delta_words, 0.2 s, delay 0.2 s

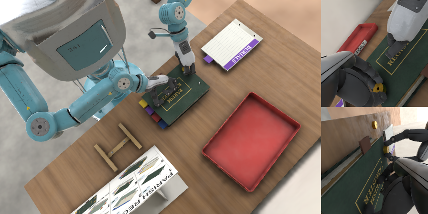R -53 852 341, 39 81 -43, 74 -1 67, 30, tips 14 16 107, 16 78 108, 6 44 75. L 11 833 454, 0 100 0, -49 0 87, 16, tips 15 -30 124, 24 -60 125, 6 -61 125. Base. Camera 1711, -10 94 34, 99 10 0

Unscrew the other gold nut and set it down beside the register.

R left 1 down 7 near 1 tipaway 0 open 1t502500501i501500500m500500500 L up 7 near 1 ccw 3 close 15t502482494i499508497m500509496 B500500500
